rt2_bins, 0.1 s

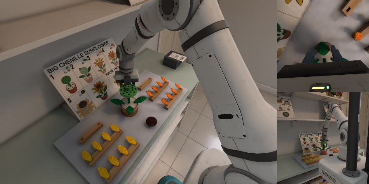R 599 -171 98, -7 6 -100, -69 -72 0, 49. Base. Camera 218 222 644, 43 -55 -71, -78 -63 2

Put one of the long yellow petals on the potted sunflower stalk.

0 128 128 129 128 128 128 131 128 128 128
